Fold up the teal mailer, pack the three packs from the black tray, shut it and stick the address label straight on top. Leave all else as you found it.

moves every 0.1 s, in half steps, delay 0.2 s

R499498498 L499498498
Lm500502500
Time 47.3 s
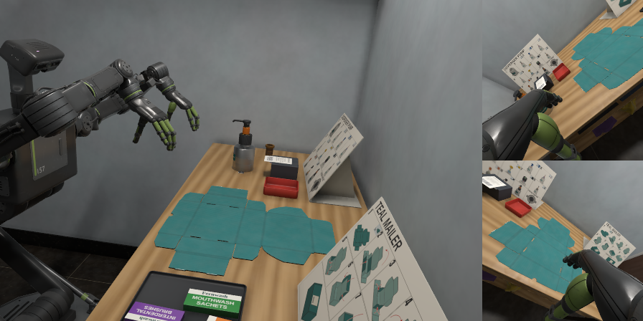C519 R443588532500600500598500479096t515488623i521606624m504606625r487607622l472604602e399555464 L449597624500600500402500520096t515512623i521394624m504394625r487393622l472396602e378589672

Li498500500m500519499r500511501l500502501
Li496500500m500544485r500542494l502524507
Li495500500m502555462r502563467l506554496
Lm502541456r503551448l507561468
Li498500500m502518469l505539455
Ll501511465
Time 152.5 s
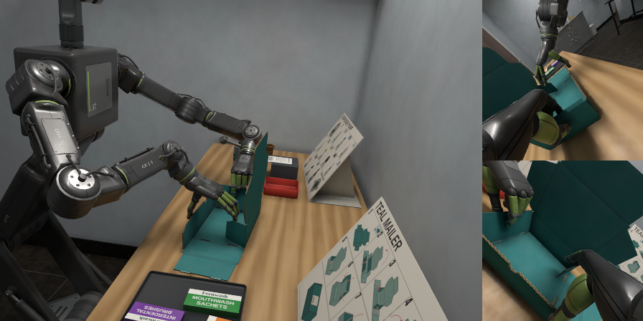C519 R492631504513599501599487500096t515482620i521609623m503613621r488613618l472610598e422589437 L508634554495598479521521595001t517463623i516439624m506455563r489457556l478458551e456581624

Rr501495502 L498500501488498502500
L499500503484496504500
Rr501496501 L499500503482494505500
L499500503480494504500
L501498502479494502500
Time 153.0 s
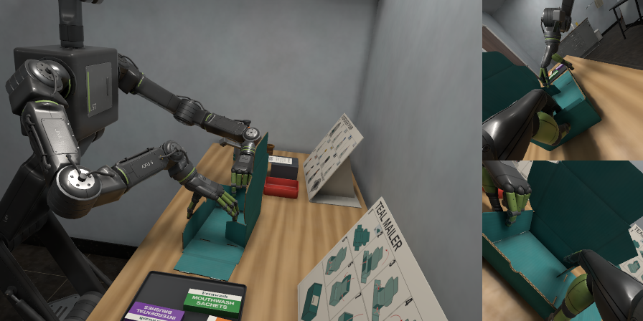C519 R492631504513599501599487500096t515482620i521609623m503613621r488612619l472610598e422589437 L508634554494595469519531593001t516463623i515439624m506455563r489457556l478458551e454584625

Rr500497501 L500498500479494502500
L498498501478494505500
Rr500498501 Lt507472486i506528487
Rr500503499 L497498499510502497500
Rr499504499 L497496495528506494500t505474487
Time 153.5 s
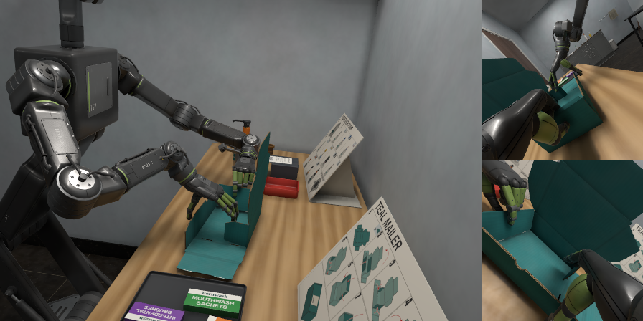C519 R491632504511599501599489500096t515482620i521609623m503613621r488609619l472610598e422589437 L508634554492586450513550585000t516460622i515436625m506455563r489457556l478458551e451589625

L497496495533508494500
L495496496533508494500e525468496
L496498493533508494500
L496500497527506495500
L497500499512504498500
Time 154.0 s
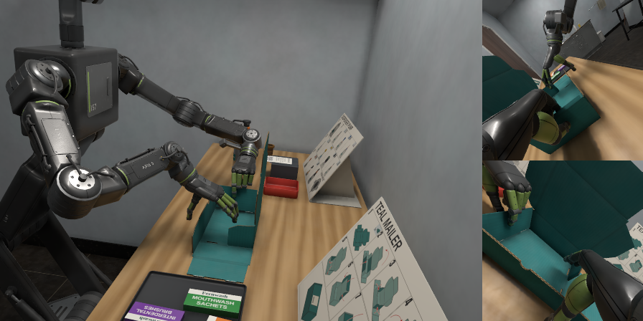C519 R491632504511599501599489500096t515482620i521609623m503613621r487613618l472610598e422589437 L508634553495597474520526594000t518461622i515438624m506455563r489457556l478458551e456582624

Lt503472486i505525489
hold
hold
L496500502494498501500
L496500502486496503500
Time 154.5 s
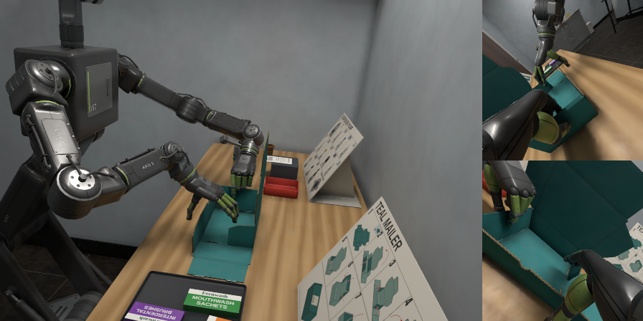C519 R491632504511599501599489500096t515482620i521609623m503613621r487613618l472610598e422589437 L508634553496598483523518596000t518461623i516438624m506455563r489457556l478458551e457581624

L499500503482494505500
L499500503481494503500
L499500503481496503500
L499500503480496504500
L499500503477494503500t502473486i505527488
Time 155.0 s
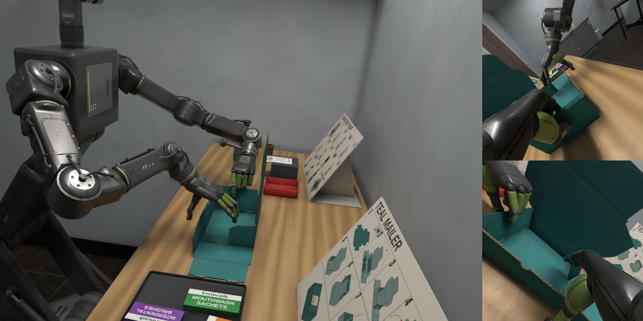C519 R491632504511599501599489500096t515482620i521609623m503613621r487613618l472610598e422589437 L508634553494595469519531593000t518461623i515438624m506455563r489457556l478458551e454584625

L499500503477494503500
L497498504480494504500
L496498502483496502500
L497498499500500500500
Rl499502499 L497496495520504496500e517476502
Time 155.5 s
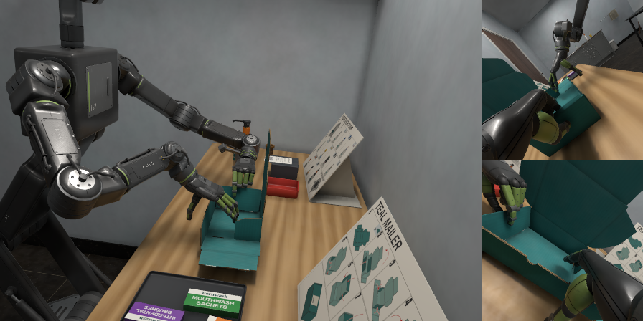C519 R491632504511599501599489500096t515482620i521609623m503613621r487613618l472610598e422589437 L508634554493586450513550586000t518460622i516437625m506454563r489457556l478458551e451590625

Rl499500500 L497496495531508495500
L497496495533510494500t501474487i504528487
L496498493533510494500
L495498494530508493500
Rl500502498 L496500497520504496500
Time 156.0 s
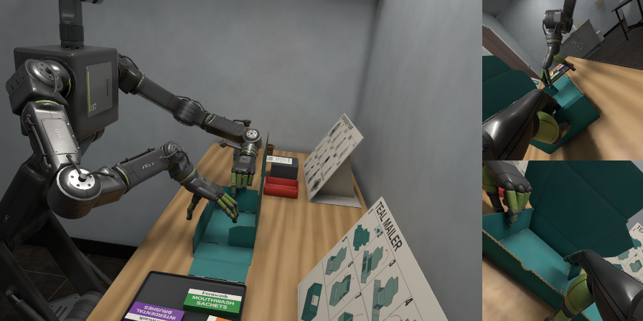C519 R491632504511599501599489500096t515482620i521609623m503613621r487613618l472609599e422589437 L508634553495597474521526594000t518460622i517438625m506455563r489457556l478458551e455582624

hold
hold
Rl500502498 Lt500480491i502520492
Lt500493498i501507498
Lt500501500i501499500
Rl499502498 Lt500503500i501497500
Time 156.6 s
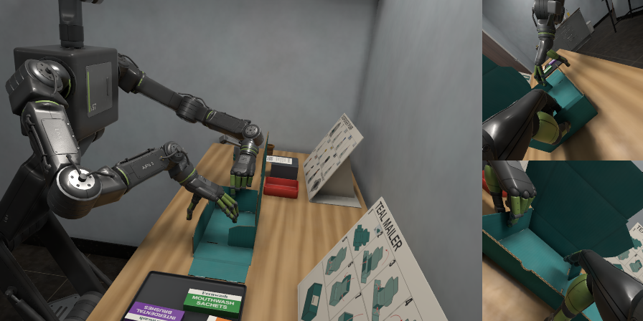C519 R491632504511599501599489500096t515482620i521609623m503613621r487613618l473608600e422589437 L508634553496599483523517596000t518461623i516438624m506455563r489457556l478458551e457580624

Lt500504500i501496500
Lt498517501i499489501m500501505r500500502l501502503
Lt497519501i499488501m500502507r500502506l501503505
Rl500502498 Lt497513501i498489500m500501510r500501505l501503505
Lt499504501i499493500l501501505
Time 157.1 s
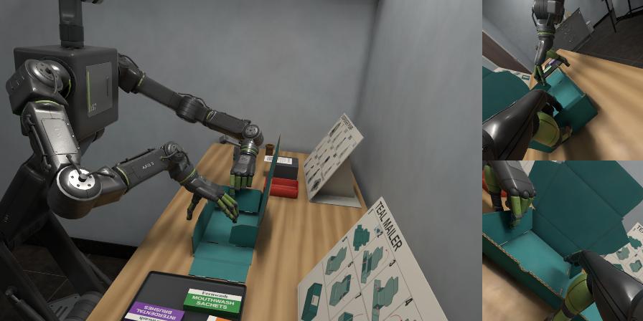C519 R491632504511599501599489500096t515482620i521609623m503613621r487613618l473607600e422589437 L508634553496599483523517596016t517472624i516427625m506455564r489457558l478459552e457580623

Lm500499509r500500502
Rl499504497 Lt500499500i499499500m500498509r500500502l500500503
L496506497i499502500m500499508r500500502l500500502
Lm500499509r500500502
Rl499502498 Li500505500m499498509
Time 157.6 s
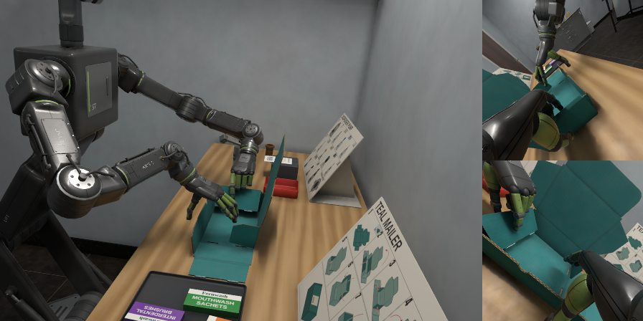C519 R491632504511599501599489500096t515482620i521609623m503613621r487613618l473607601e422589437 L508633554496598483523518596028t515480624i514416625m507457572r490459564l478461559e457580624

Lm499497509r500501501
Li501506500
Rl499504497 Li501506500r500501501
Li501506500
Li501506500
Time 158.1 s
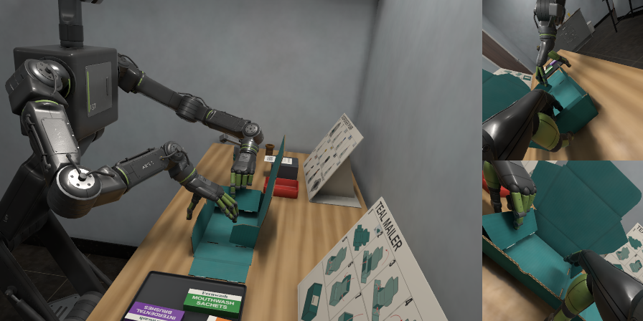C519 R491632504511599501599489500096t515482620i521609623m503613621r487613618l473606601e422589437 L508633554497598482523518596026t515480624i514419625m506458575r490459565l478461559e457580624

Rl500502498 Li501507499m500497507
hold
Li501507499
Lm499496506
Rl499502498 Li501507500
hold
Li501508500
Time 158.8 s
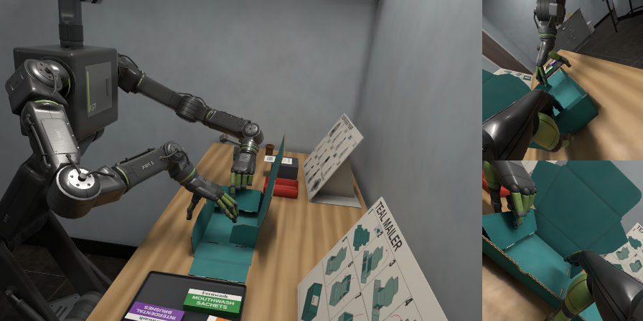C519 R491632504511599501599489500096t515482620i521609623m503613621r487613618l473606601e422589437 L508633553497598482522518596025t515480624i515421625m506457574r490460566l478461559e457580624

hold
hold
hold
Lm500498506
hold
Lm500498505
Li501508499
hold
hold
hold
Li500507499
Lm500499505
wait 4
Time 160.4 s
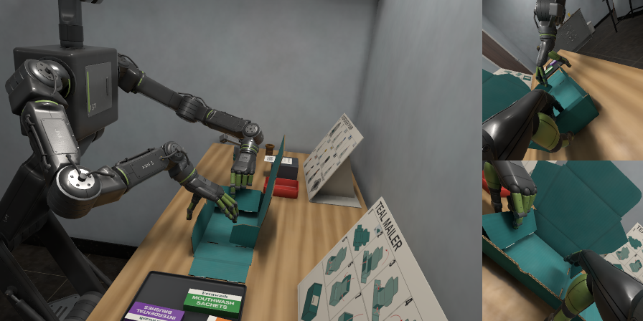C519 R491632504511599501599489500096t515482620i521609623m503613621r487613618l473605602e422589437 L508633553496598482523518596025t515480624i515423625m506457574r490460566l478461559e457580624

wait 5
Li501506500
hold
hold
hold
hold
L496510500503502501500
L493510490511504499500i501506499
L490512481520504496500
L488512477524506494500
L491508478522506495500t499502500i500499500m500500501
L492512484514504497500t500501500i500497500m500500497
L495526494i500496501
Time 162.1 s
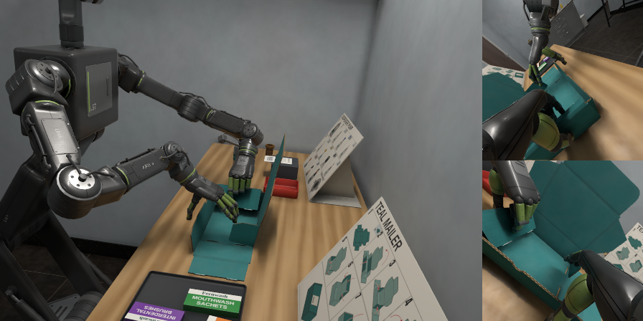C519 R491632504511599501599489500096t515482620i521610623m503613621r487613618l473606601e422589437 L507635550499600494526506596024t515481624i516427625m506456579r490460566l478461559e459578621

L496536500502500499500t500499500i500496501
L497536504504500498500t500493499i500505500m500501498
L498526505t500490499i501511499m500501497r500500499l501500499
L499518507500500500500t500488499i501511499m500501499r500500498l501500498
Lt500486498m500501500r500500497
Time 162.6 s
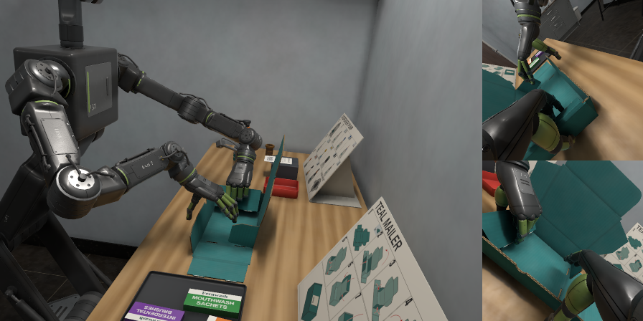C519 R491632504511599501599489500096t515482620i521610623m503613621r487613618l473606601e422588437 L506640548501600501528498596032t515486625i515422626m506455571r490460566l478461559e460579616

Lt500484498i501510499m500501500l500499498
Lt500482497i501510498m500501500r500499498l500499498
L498514510496500502500t500481497i501511498r500499498
L500512509
Rl499505496 Lt499478496i500509498m500502501l500500499
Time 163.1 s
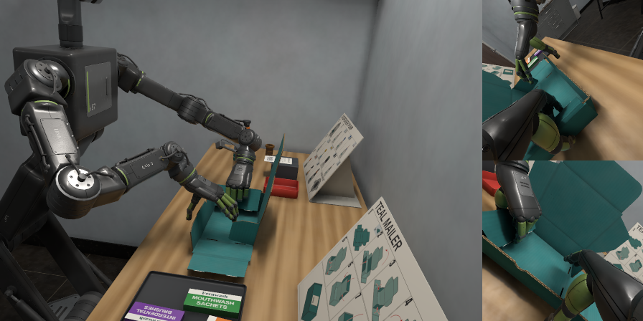C519 R491632504511599501599489500096t515482620i521610623m503613621r487613618l473606601e422589437 L506641548501600502528498596030t516486624i516427625m506454568r490459562l479460556e460580617

Lt499477496i501509498r500500499
Rl499506496 L497508506496498502500t499476496i501511498l500500499
Rl498506496 Lt499475495i502512498m500503501r500499498
Rl498505496 L497508506495500503500
Lt499473494i502513497l501500499
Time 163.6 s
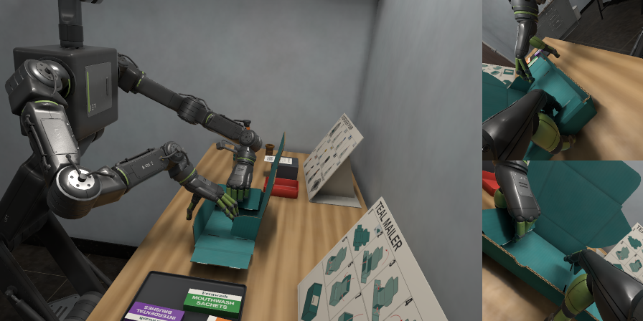C519 R491632504511599501599489500096t515482620i521610623m503613621r487613618l473609599e422589437 L507641549501600500527499596029t517485624i516429625m506453566r490459561l478460555e459580617

Rl500502498 Lt499472494i502515496m500502500
hold
Rl500500499 Lt499472494i502516496r500500499l500499499
Lt499471493i502517495
Rl499502498
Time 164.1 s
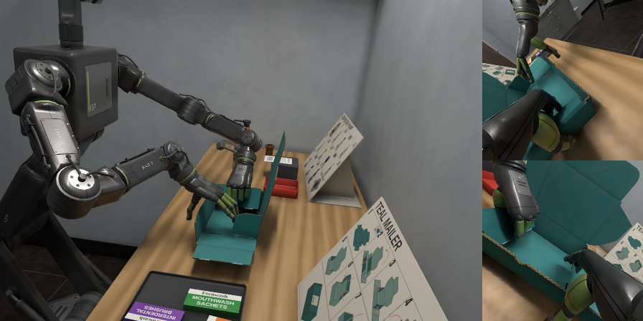C519 R491632504511599501599489500096t515482620i521610622m503613621r487613618l472610598e422589437 L507641549501600499527500596028t517484624i516430624m506453566r490458559l479460554e459580617

Rl499503498 L498498501500500500500t499469493i502519495r500500499l500500499
Rl500502498 Lt499468492i502519495m500502500
Rl501500500 Lt499467491i502521494r500499499
Rl500502498
Lt499465490i503523493r500499499l500499499
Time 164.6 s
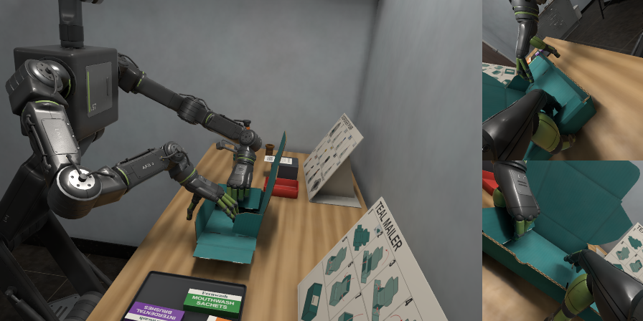C519 R491632504511599501599489500096t515482620i521610622m503613621r487613618l472609599e422589437 L507641549501600500527499596027t517484624i516430624m506453566r490458558l478459553e459580617

hold
Rl499503498 Lt499466491i503522493m500502500r500500499
Lt499468492i503521494
Rl499502499 Lt499470493i503519495r500500499l501500499
Rl499502499 Lt498471493i502518495
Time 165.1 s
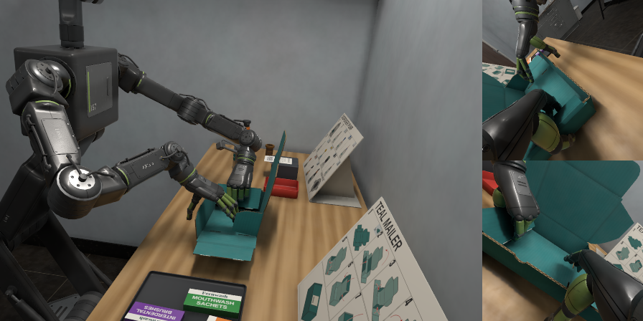C519 R491632504511599501599489500096t515482620i521610622m503613621r487613618l473608599e422589437 L507641549501600500527500596027t517483624i516431624m506452565r490457557l478458552e459580618

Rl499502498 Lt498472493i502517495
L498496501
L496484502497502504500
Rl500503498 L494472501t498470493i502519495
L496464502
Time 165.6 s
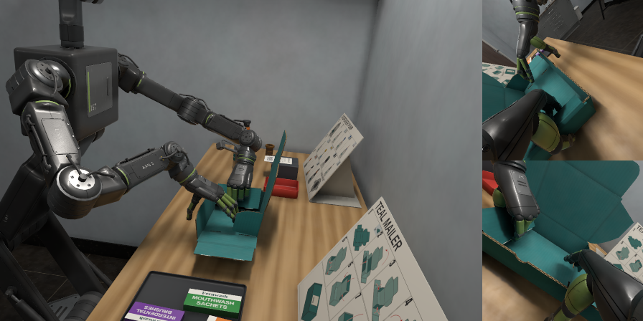C519 R491632504511599501599489500096t515482620i521610622m503613621r487613618l472609599e422589437 L507641549501600500527500596027t517483624i516430624m506452565r490457556l478458551e459580618

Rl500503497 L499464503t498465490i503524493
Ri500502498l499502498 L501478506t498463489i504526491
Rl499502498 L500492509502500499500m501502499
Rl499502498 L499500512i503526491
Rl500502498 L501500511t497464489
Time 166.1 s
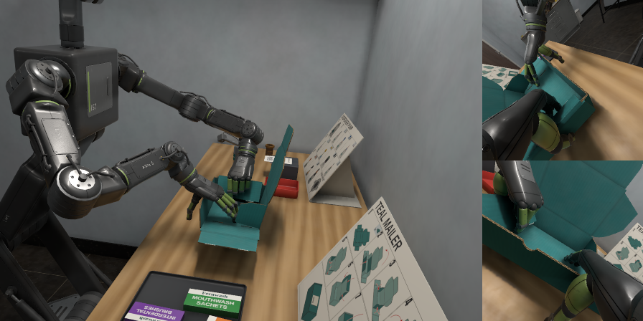C519 R491632504511599501599489500096t515482620i521610623m503613621r487613618l472610598e422589437 L507634550499600499527501596026t518482624i516431624m506452565r490457556l478458551e460578620

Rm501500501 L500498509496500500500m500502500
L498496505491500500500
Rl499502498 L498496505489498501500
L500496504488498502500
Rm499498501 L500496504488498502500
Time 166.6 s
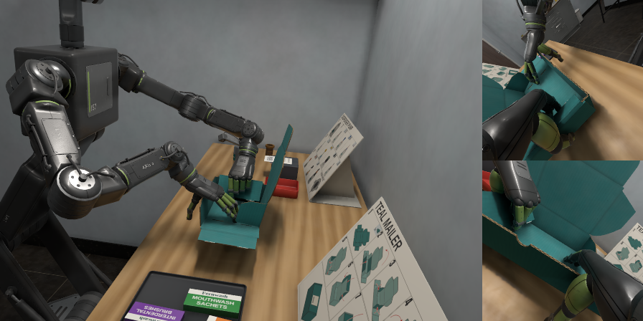C519 R491632504511599501599489501096t515482620i520609623m505614621r487613618l473610599e422588437 L507635552499600498527502596026t517482624i515431624m506452564r490457556l478458551e459578621

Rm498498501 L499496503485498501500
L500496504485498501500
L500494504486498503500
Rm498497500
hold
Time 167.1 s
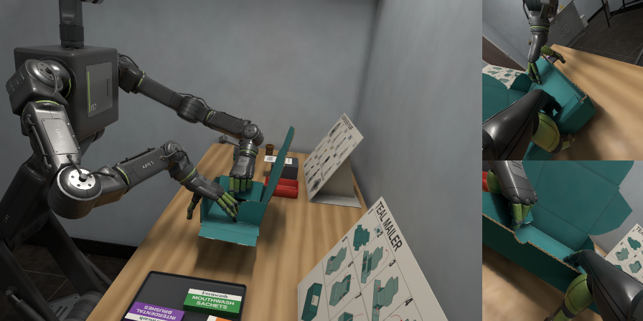C519 R492632504512599501599488501096t515482620i520609623m505614622r487613618l472609599e422588437 L508636553497600491525509596027t516483624i515430624m506452564r490457556l478458551e458580622

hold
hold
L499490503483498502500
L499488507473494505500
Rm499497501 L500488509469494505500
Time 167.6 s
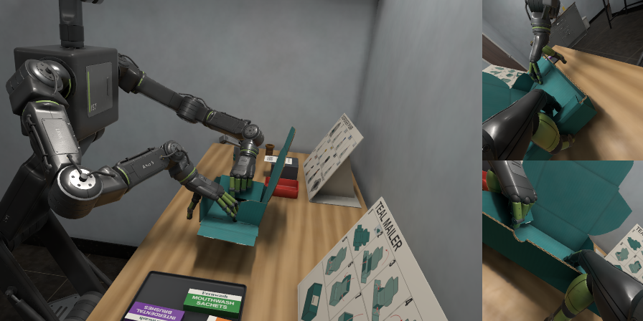C519 R492632504512599501599488501096t515482620i520609623m504613621r487613618l472609599e422588437 L508635553497599490524511596028t516484624i515430624m506452564r490457556l478458551e458580622

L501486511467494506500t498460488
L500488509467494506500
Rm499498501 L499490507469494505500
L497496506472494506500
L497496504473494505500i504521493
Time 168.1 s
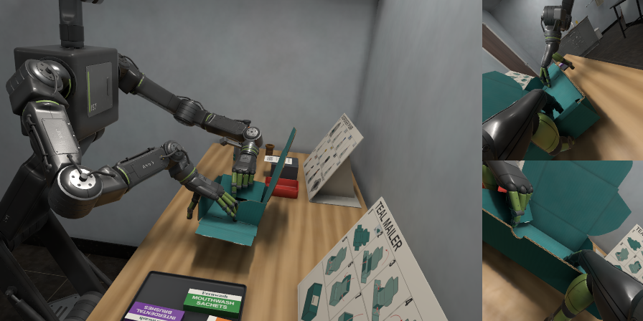C519 R491632504511599501599489501096t515482620i520609623m503612622r487613618l472609599e422588437 L509633554494594467518533593030t514488625i515432624m506452565r490457556l478458551e453585625

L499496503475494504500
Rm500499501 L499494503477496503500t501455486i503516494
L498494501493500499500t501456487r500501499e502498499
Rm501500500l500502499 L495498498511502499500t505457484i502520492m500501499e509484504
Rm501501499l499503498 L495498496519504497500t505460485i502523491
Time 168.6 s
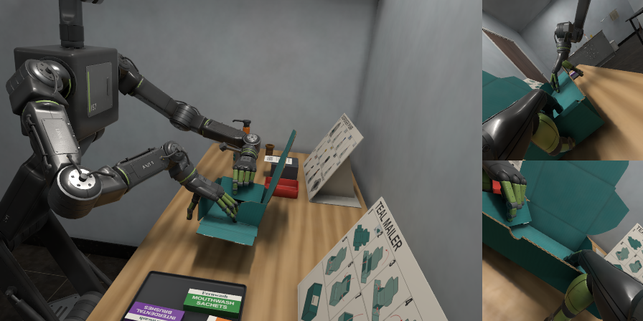C519 R491632504511599501599489501096t515482620i520609623m503612622r487613618l472609599e422589437 L509632554493586450513550585019t512479624i518439623m506452565r490457557l478458551e451588625

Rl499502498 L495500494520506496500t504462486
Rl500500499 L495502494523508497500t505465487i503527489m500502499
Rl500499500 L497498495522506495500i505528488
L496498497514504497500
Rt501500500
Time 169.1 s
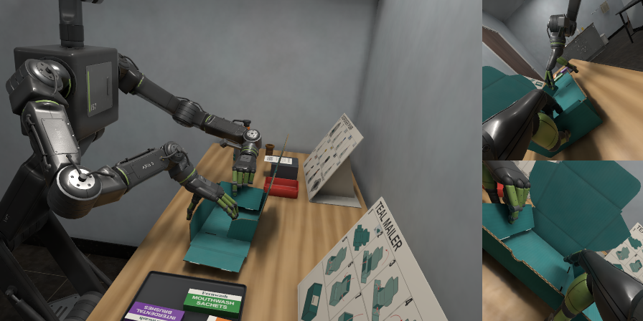C519 R491632504511599501599489500096t515482620i520609623m504612622r487613618l472611598e422588437 L508633554493594466518535592014t511473624i517435624m506453563r490457556l478458551e454584625

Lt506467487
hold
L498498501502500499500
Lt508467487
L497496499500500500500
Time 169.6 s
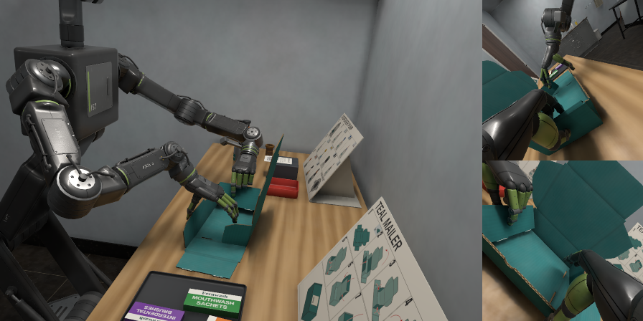C519 R491632504511599501599489500096t515481620i520609623m504613622r487613618l472610598e422588437 L508634554494596472520528594013t511473624i517435625m506454562r490457556l478458551e455583624

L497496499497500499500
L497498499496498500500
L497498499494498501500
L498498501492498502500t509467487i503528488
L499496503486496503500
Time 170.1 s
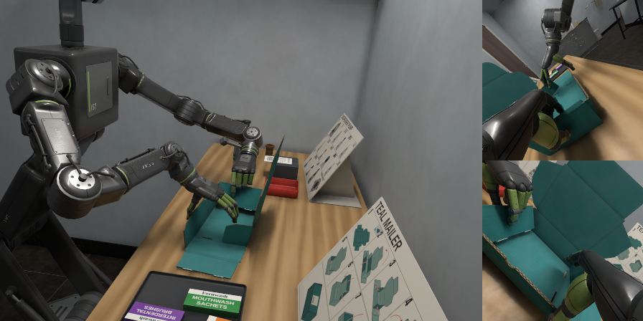C519 R491632504511599501599489500096t515481620i520609623m504613622r487613618l472610598e422588437 L508633554494595471519530593013t512473624i518435625m506454563r490457556l478458551e454584625

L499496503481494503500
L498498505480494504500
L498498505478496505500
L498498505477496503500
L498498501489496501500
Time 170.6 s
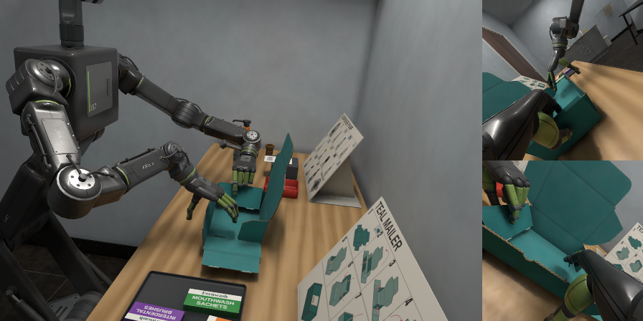C519 R491632504511599501599489500096t515481620i520609623m504613622r487613618l472610598e422588437 L508633554493590456515544588013t516472624i515435625m506454563r490457556l478458551e452588625

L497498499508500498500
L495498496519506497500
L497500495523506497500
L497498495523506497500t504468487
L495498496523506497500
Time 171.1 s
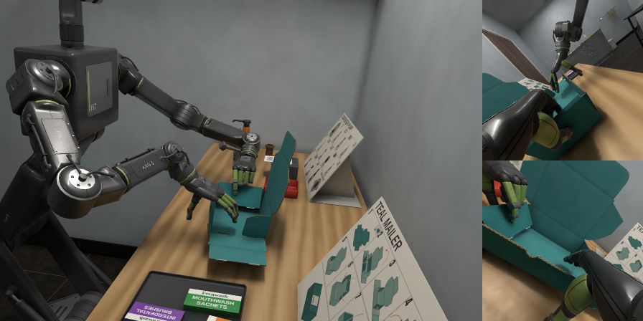C519 R491632504511599501599489500096t515481620i520609623m504613622r487613618l472610598e422588437 L508633554493591458516542589012t516472624i515435625m506455563r490457556l478458551e452586625

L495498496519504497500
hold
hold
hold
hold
